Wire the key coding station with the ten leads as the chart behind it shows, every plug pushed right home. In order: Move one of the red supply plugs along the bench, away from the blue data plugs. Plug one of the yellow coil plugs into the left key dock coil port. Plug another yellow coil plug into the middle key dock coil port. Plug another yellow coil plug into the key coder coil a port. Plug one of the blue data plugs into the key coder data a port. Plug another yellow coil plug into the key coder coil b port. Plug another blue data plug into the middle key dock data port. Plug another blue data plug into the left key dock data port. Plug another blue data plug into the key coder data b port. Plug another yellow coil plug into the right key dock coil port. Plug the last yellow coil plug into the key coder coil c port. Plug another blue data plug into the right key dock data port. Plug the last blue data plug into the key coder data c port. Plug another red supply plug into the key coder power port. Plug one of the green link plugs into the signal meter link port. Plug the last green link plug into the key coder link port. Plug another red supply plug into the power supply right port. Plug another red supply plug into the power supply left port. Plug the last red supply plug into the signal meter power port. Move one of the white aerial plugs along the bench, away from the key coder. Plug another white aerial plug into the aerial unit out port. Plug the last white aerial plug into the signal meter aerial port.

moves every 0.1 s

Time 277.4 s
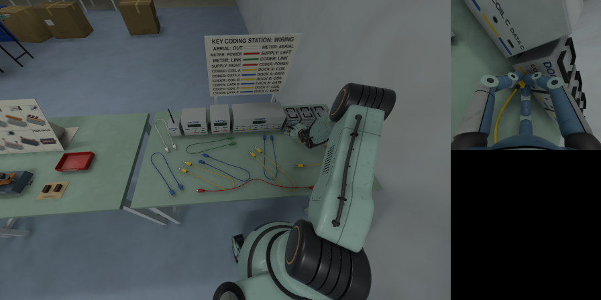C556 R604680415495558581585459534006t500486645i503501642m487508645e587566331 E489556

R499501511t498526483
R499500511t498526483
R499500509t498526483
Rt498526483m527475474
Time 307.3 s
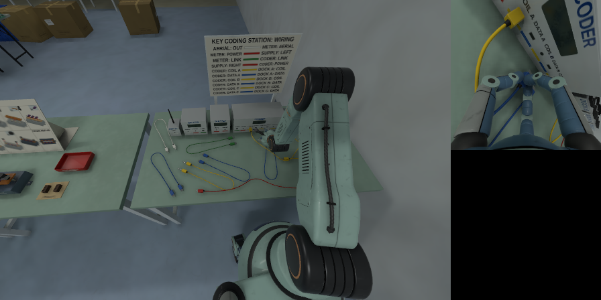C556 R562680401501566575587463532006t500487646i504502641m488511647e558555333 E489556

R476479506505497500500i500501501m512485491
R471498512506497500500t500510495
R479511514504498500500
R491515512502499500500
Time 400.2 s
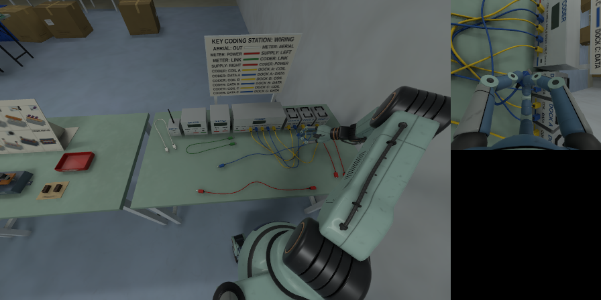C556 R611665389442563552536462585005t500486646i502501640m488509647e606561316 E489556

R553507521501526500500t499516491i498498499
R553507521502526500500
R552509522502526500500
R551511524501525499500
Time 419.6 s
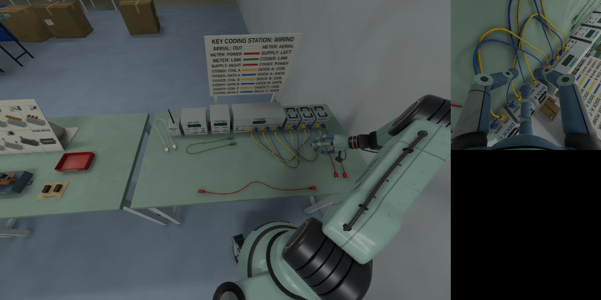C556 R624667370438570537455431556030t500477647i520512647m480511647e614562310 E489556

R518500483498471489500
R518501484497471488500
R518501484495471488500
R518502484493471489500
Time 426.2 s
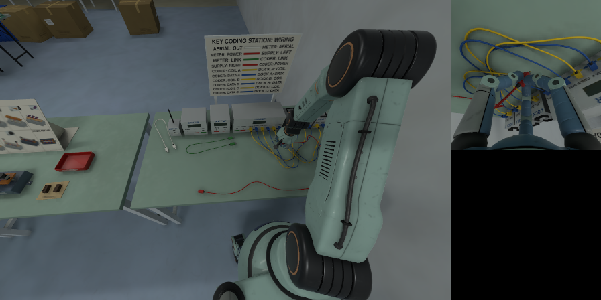C556 R577669377508596527478476594006t500487646i503503641m487509646e562534318 E489556

R468500514516525509500
R467500514516525511500t499515492i500499500
R465501515516524513500
R463501515516523515500
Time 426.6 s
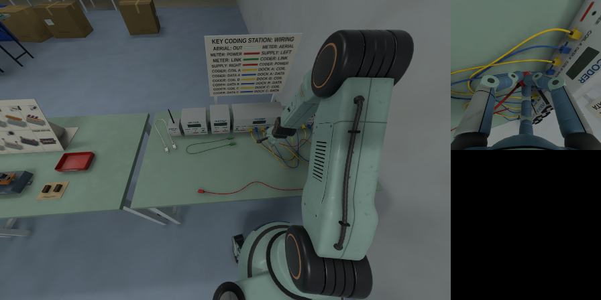C556 R565669383507589544514455588006t500487646i503502641m487509646e556535319 E489556

R463502515516522517500
R463503516516521518500t499515491i501499500m515480486
R463504516515520519500
R463506518515519520500t499515491
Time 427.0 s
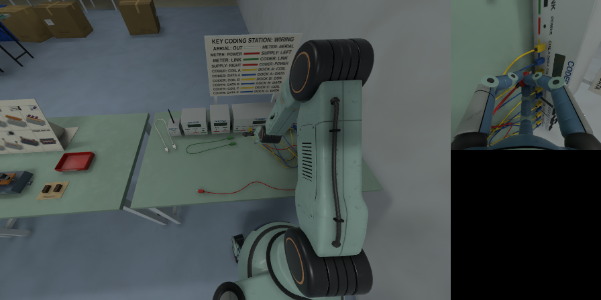C556 R549670391503578562553446565006t500486646i504502641m486508646e548539322 E489556

R464509519515518521500t499515492
R464514521515517523500
R468518523513515521500
R477520521509509514500t499515492i500500501m515481487
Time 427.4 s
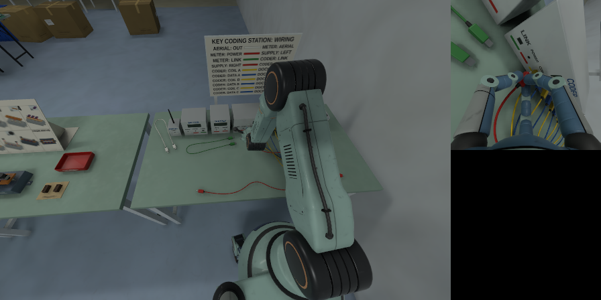C556 R534675400499564577583457536007t500486646i504502641m486508646e538551330 E489556

R488519517505502505500t499515492
R495512510t499515492
Rt499513493i503501501m513484489
Rt499512494i504502502m511486491
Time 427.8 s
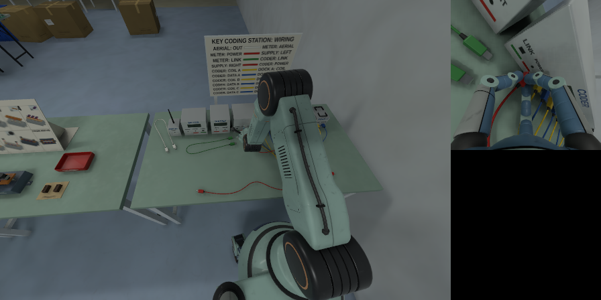C556 R531680405498560580585459533008t500486646i506503643m487509646e536558333 E489556

Rt499511495i505502502
Rt499509496i498499498m510489493
R500500502497498501500t499508497i498500499m508491495
R500499506491493501500i498500499
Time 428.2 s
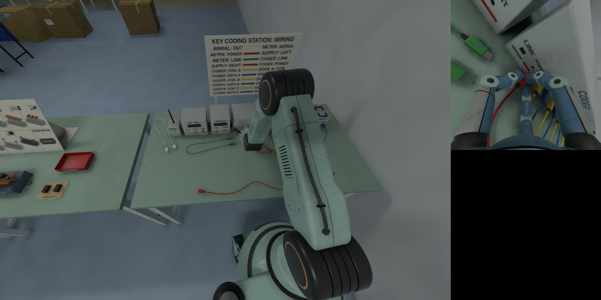C556 R531680406495563578585461536009t500486646i506503642m487509646e537558333 E489556

R501498508490491500500
R501499506t499510495i498499499m509489494
R501501503498498500500t499509495i500499499m508490494
R500501502t500508496m507490495
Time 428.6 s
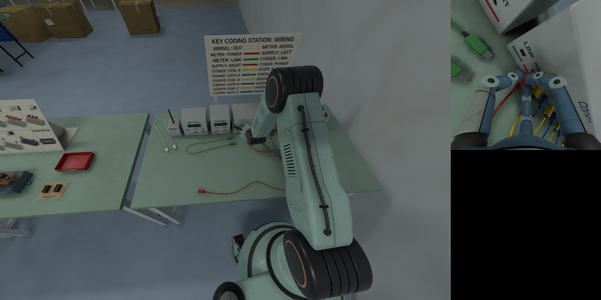C556 R531680408490568572582464545008t500487646i505503642m487510646e541556333 E489556

R500500503i501500500
R500501504
R500501503501501500500
R500500502
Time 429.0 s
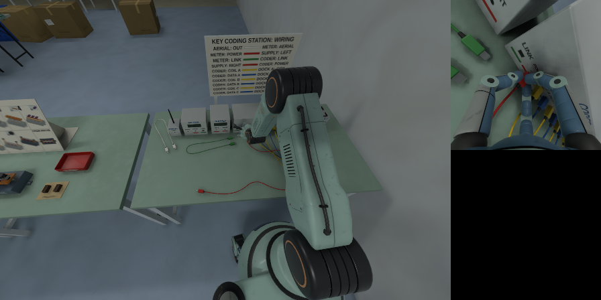C556 R531680409491568573582464544008t500486646i506503642m487510646e541556333 E489556

Rt499509496i498499500m509489494
Rt499511494i496498498m511487492
Rt499512494i495497497m512486491
R500500502501500500500t499517490i489494492m518482485
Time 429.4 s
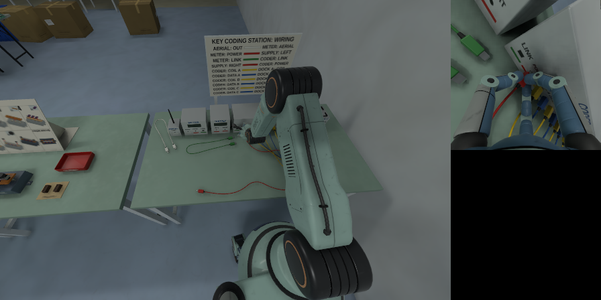C556 R531680409491568573582464544007t500487646i505502641m487509646e540556333 E489556

R500500503502500500500t499525484i481489484m528477476
R500500505504500500500m528477475
R500501505504500500500t499525484i483491487
R499501506503500501500t499525484i485492489
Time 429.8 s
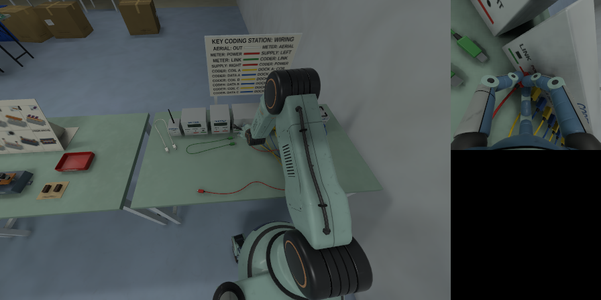C556 R531680410490564576582462543004t500487646i501500638m486508645e540558334 E489556

R499501507
R500501508501500500500t499526483i487493490
R500500509
R500501508
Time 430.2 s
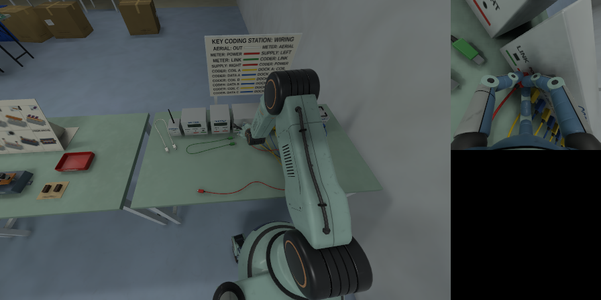C556 R531680412490564576582462542004t500487646i501500638m486508645e541558334 E489556

R500501506t499526483i488493491m529477474
hold
Rt499526483i489494492
Rt499525484
R500501504t499525484i489494493
R500501500499500500500t499526483
R500501498t499526483i490494493
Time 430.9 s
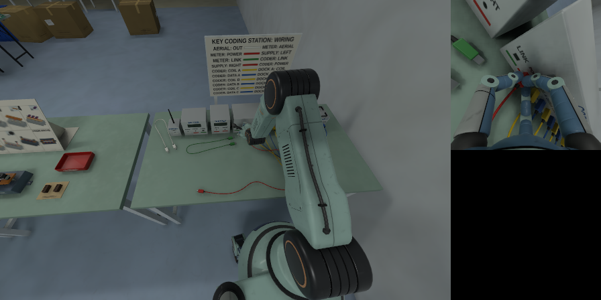C556 R531680411490564576582462543004t500487646i501500639m486508645e540558334 E489556

R500501498t499527482m529477473
Rt499527482
Rt499527482m529476473
Rt499527482i490494493
R501501498t499516491i494497496m518486487
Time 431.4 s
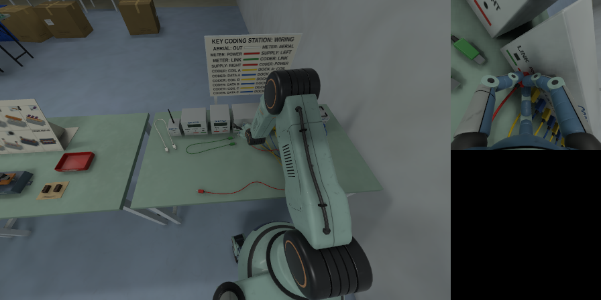C556 R531680411490564576582462542004t500487646i501501639m487508645e540558334 E489556

Rt500502499i499500499m502498499
R501501497499500499500t500498500i502501500m498501500
R501499495t500496500i503502501m496501500
R500493492t500493500i509505503m494502500
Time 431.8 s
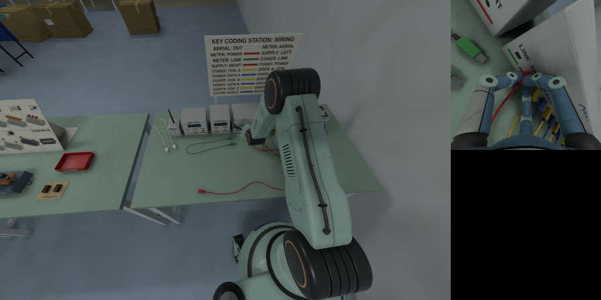C556 R531680410491565576582462543009t500484646i503502639m485510646e540557333 E489556

R499483488500502500500t500493500i512507505m493502500
R497476486500507500500i512507505m497501500
R492475485500515500500i509505504
R487480487499520500500i506504503m501500501
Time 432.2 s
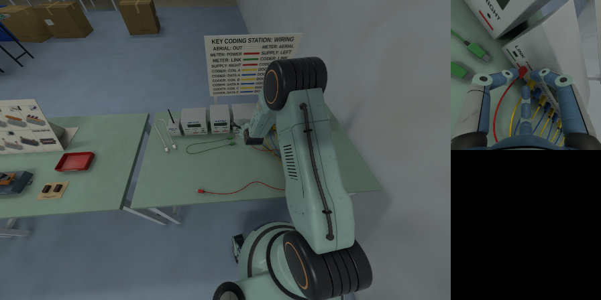C556 R530671404499565576586462533027t500477646i516509645m480512646e536548328 E489556

R485487490499522500500
R485493492499523500500i502501501
R485496494500524500500
R485497494500525500500
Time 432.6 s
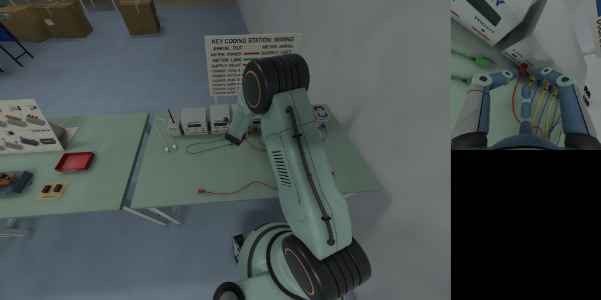C556 R524667400524565572593463503029t500477646i519511646m480512647e524546323 E489556

R485498495499526500500
R485500494499528500500i501501500
R484502494499530500500
R483505494500531500500
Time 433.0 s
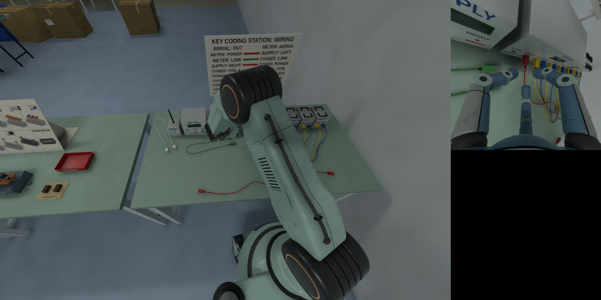C556 R519666397550566555586463466030t500477646i520511647m480512647e513552322 E489556

R482508493500531500500
R482514492499530501500
R483523493499530501500
R486530494500524500500
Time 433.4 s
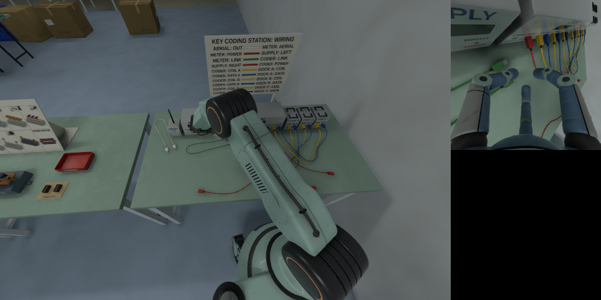C556 R511673393569567527562463431030t500477646i520512647m480512647e504570326 E489556

R492530496500513500500
R497522498
R500510499
hold
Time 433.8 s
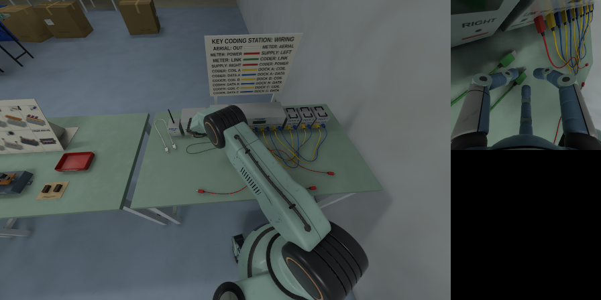C556 R509682391572567518554463424030t500477646i520512647m480512647e501582327 E489556

R500500501500500500500
hold
hold
R506503496500501500500
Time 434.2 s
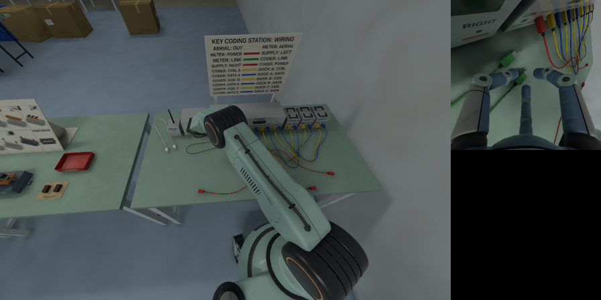C556 R509682392572567518554463424030t500477646i520512647m480512647e501582328 E489556

R510507494500502500500
R507510496
R502511499
R500511500
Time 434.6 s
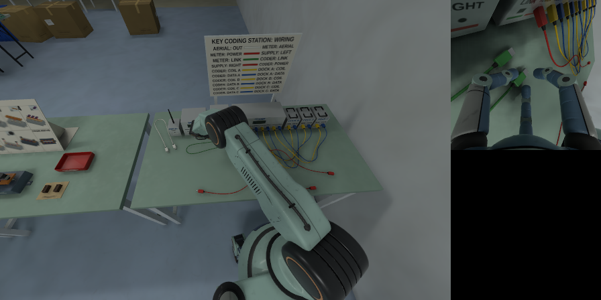C556 R512686390572567517552463423030t500477646i520512647m480512647e502583328 E489556

R500510500
R500506500
Rt500499501m499499500
hold
Rt500498502
R501503499t500503501i495497500m503496500
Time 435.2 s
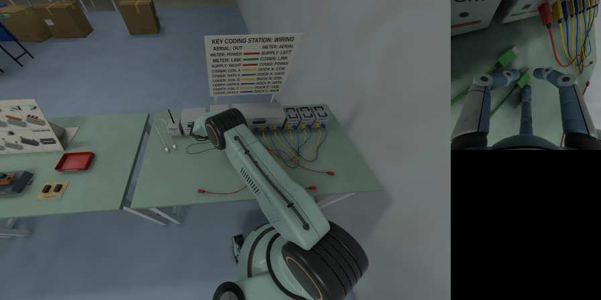C556 R512688390572567517552463423028t500479646i520512647m482512647e502585329 E489556

Rt500508501i491495500
Rt500503501i496497500m503496500
R501502500500500500500t500504501i495497500m503497500
Rt500502499i496498498m503496498
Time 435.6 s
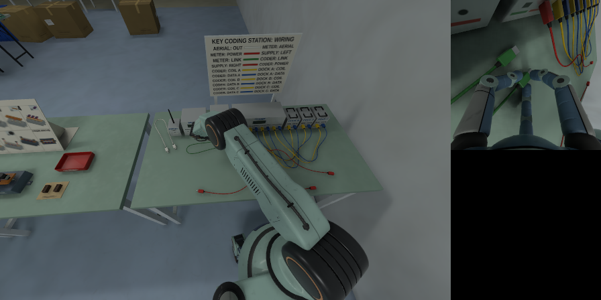C556 R512688390572567517552463423017t500485646i514508647m485510647e502585329 E489556

Rt500508496i489494494m511492494
Rt500513492i483490488m518487488
Rt500514492i485491490m518487488
Rt500508496i496498498m511489493
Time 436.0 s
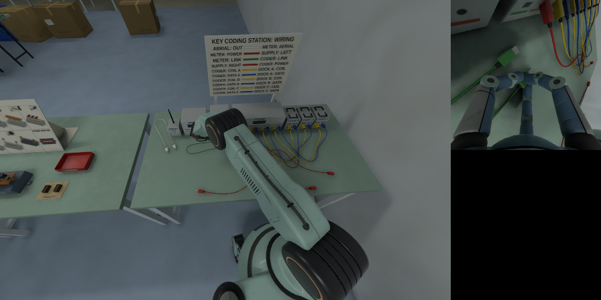C556 R512688390572567517552463423007t500487645i505503641m488511646e502585329 E489556

Rt500509495i495497497m513488491
R500502500t500511494i494497497m515486490
Rt500513493i492496495m516485488
hold
hold
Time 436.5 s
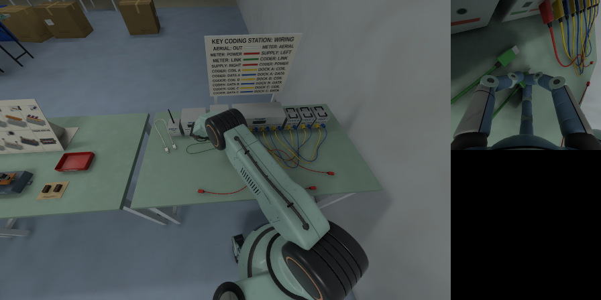C556 R512689390572567517552463423007t500487645i505503641m487510646e502586329 E489556

R494490499500498500500m516485488
R487479499500495500500
R477475501500486499500t500511494i497499498m513486490
R469478502500477499500t500509496i500501501m510487493
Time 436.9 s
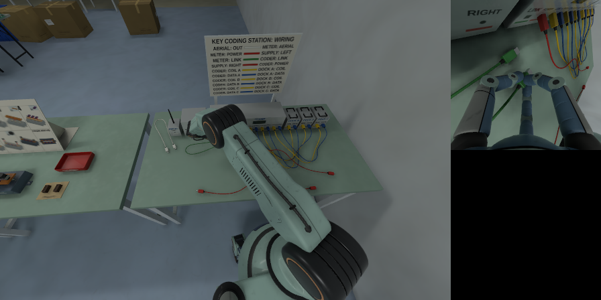C556 R507682390571566525560463429006t500487645i503502641m487510646e499579326 E489556

R467484502501472498500
R469490502501471498500t500510495m511486492
R472495503501472499500t500509495m510487492
R474496503501472499500t500510494i499499499m511486491
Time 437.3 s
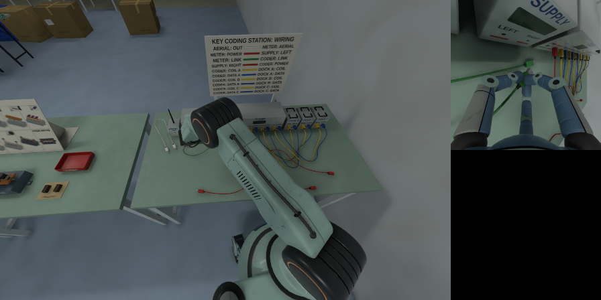C556 R494677392558565550581462455007t500486646i504503642m487510646e496569319 E489556

R474498502502471499500t500512494i497498498m513485490
R475498503502472499500t500513493i495497497m515484489
R474498503502472499500t500514492i494496496m516484488
R473498504502471500500i495497497
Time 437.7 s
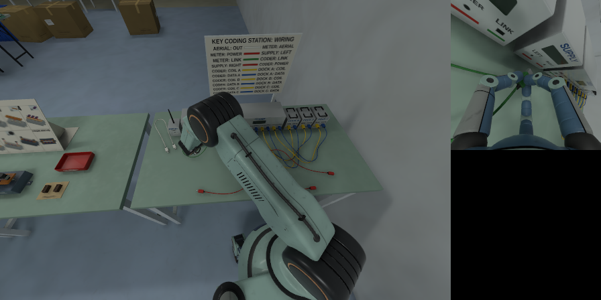C556 R481675395530562573592460496006t500486645i503502641m487509646e495563316 E489556

R471500507501471500500
R473504509501473500500
R480509512501481500500m515483488
R489513512501490500500
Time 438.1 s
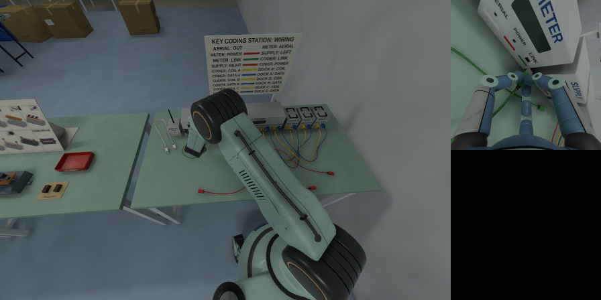C556 R469677398501561580587460529006t500487645i503502641m487509646e497563318 E489556

R495509508
R499503503500499501500t499512494i500499500m513484490
Rt499510495i503501502m510486492
hold
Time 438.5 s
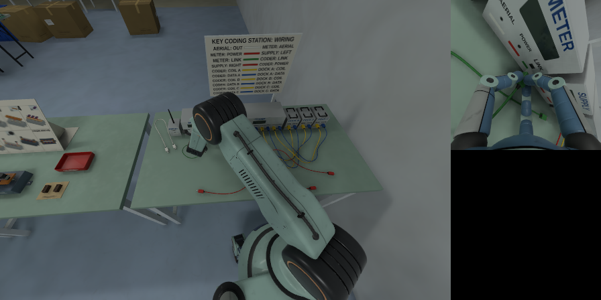C556 R467679400498560580586460532007t500486645i503502641m487509646e498566320 E489556

R500500501t499511495i503501502
R500500504501499501500i501500500
R500501506501498502500t500508496i498499498m508489494
R500501506500498501500t500507497i500500499m507491495
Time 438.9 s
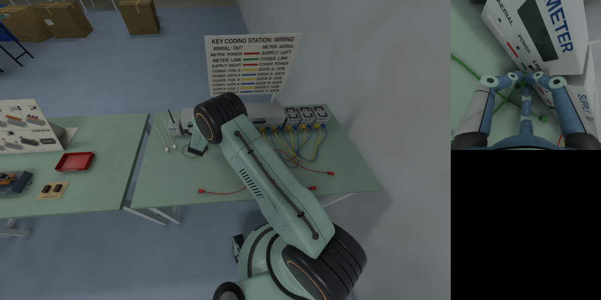C556 R467680402496560580586461533008t500486646i505503642m487509646e499566320 E489556

R500501504
R500501502
R500501502
R500500503
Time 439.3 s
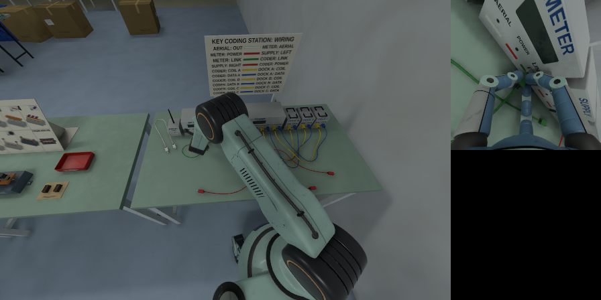C556 R467680403495560580586461534008t500486646i506503642m487509646e499567321 E489556

R500500504
R500500503
hold
Rt500508496i499499500
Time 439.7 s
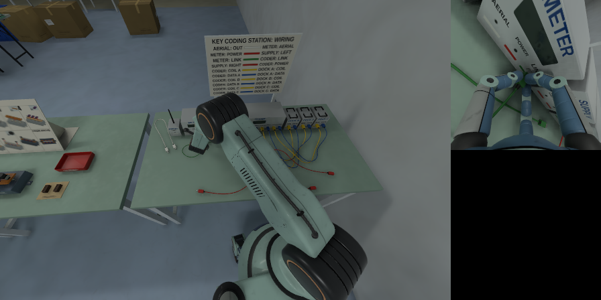C556 R467680404495560580586461534009t500486646i506503642m487509646e499567321 E489556

Rt500510495i497498499m509489494
Rt499513493i493496496m513486491
R500500503t499519488i486492489m521482483
R500500505t499524484i483490485m526479477
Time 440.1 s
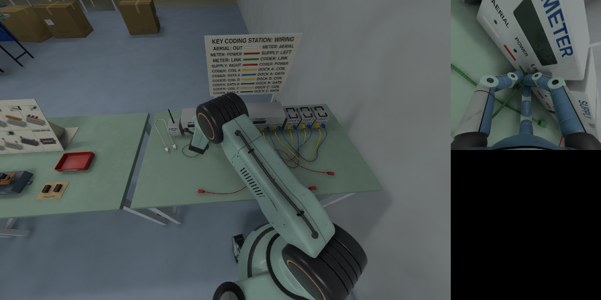C556 R467680405495560580586461534006t500487645i503501641m487509646e499567322 E489556

R500501506t499524484i482490485m528478476
R500501506t499524485i483490486
R500501507t499524485
R500501508t499524485i484491487
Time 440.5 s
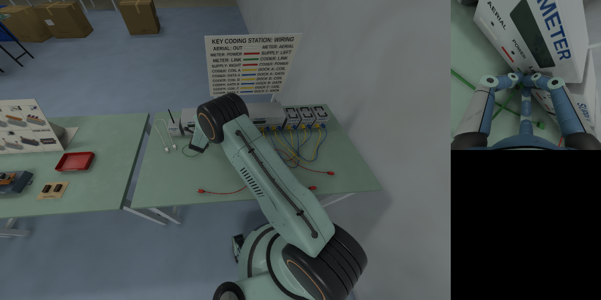C556 R467680406495560580586461534004t500487645i501501639m487509645e499568322 E489556

R500501509
R500501510
hold
R500501508
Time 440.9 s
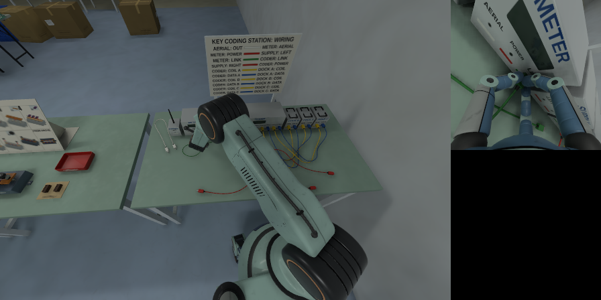C556 R467680408495560580586461534004t500487645i501500639m486508645e500568323 E489556

Rt499524484i486491488
hold
R500501505
R500501502
R501501498
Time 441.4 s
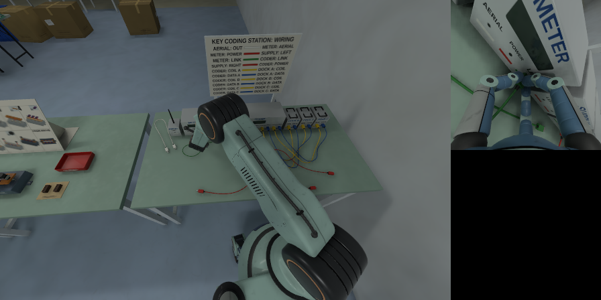C556 R467680407495560580586461534004t500487645i501500639m487508645e500568322 E489556

R501501498501500500500
Rt499525484i486492489m528478475
hold
hold
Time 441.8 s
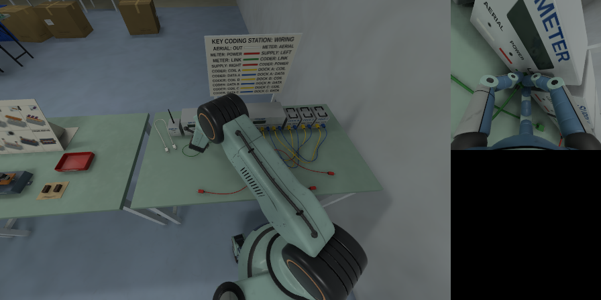C556 R467680407495559580586461534004t500487645i501500639m487508645e500568322 E489556

R500501499t499513493i493496495m516488490
Rt500499500i499500500m501500500
Rt500498500i502501500m498501500
R500500499t500496500i504502501m497501500
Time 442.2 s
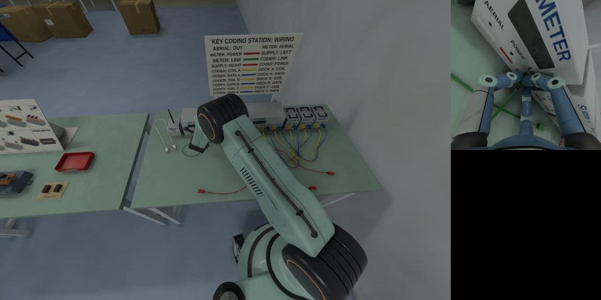C556 R467680407495559580586461534008t500484645i502501639m485510646e499569322 E489556

R500500499t500494500i511506503m495502500
Rt500493501i513508505m494502500
Ri512507505m496501500
Rt500498501i508505504m499500501
